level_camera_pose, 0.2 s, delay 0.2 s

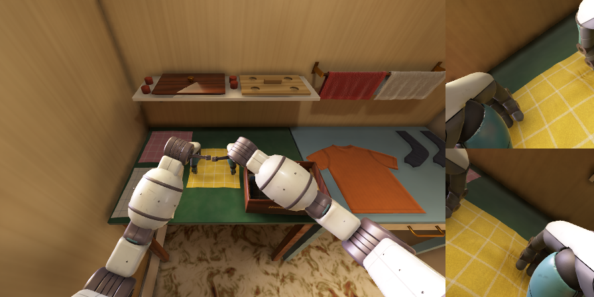R 48 652 524, 1 100 2, 0 -2 100, 60, tips 22 18 153, 30 99 155, 6 99 155. L -131 651 531, -1 100 2, 0 2 -100, 62, tips 21 -17 153, 30 -99 155, 6 -100 155. Base. Head 0 46. Camera 683, 0 72 70, 100 0 0
R512663381501600502500498600060t500500500i500500500m500500500 L467663383499600502500502400062t500500500i500500500m500500500 B500500500 E500500

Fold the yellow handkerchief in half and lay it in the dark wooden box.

R513663384501600501500499600064t500498500m499501500 L468663384499600501500501400064t500501500i500499500
